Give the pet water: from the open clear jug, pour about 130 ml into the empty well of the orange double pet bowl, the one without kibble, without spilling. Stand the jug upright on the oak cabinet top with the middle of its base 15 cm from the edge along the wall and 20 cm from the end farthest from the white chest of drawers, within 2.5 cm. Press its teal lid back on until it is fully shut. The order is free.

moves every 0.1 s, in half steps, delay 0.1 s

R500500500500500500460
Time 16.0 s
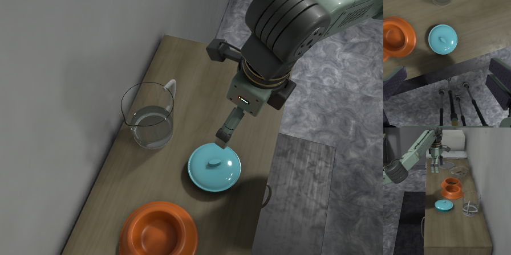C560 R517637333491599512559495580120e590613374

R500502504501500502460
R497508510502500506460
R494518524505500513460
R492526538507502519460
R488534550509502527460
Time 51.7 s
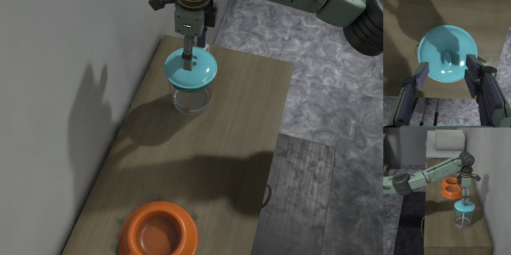C560 R498657388492600504526498597068e586629380

R540456482515500531500
R542472481515500533500
R542482481514500535500
R541492479513500533500
R538496482512500530500
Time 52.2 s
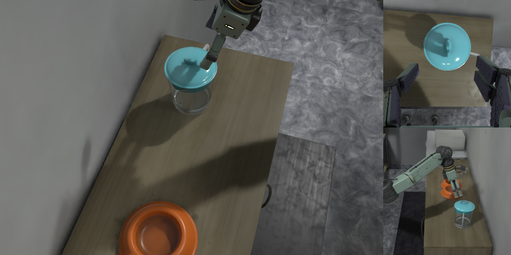C560 R508650382463591518527492596090e611629396

R529500486511500522500
R518500491505500513500e535500512
R509502494502500506500e517496504
Re505500502
hold
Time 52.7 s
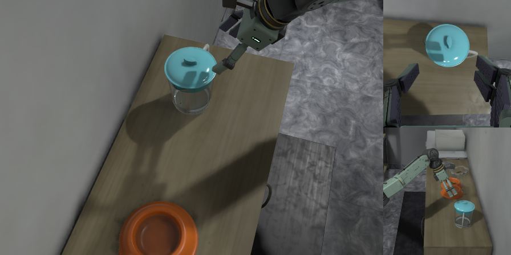C560 R513650380452585524529490595090e620630399

hold
hold
hold
hold
hold
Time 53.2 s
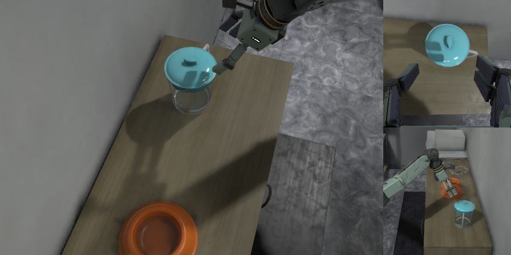C560 R513650380453585523529490595090e620630399

hold
hold
hold
hold
hold
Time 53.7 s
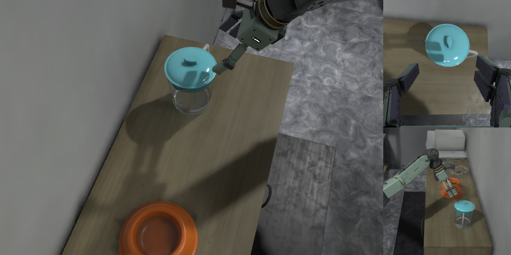C560 R513650380453585523529490595090e620630399

hold
hold
hold
hold
hold
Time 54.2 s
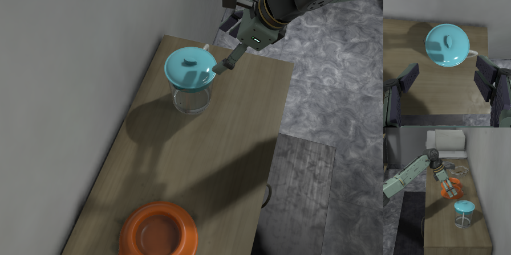C560 R513650380453585523529490595090e620630399

done
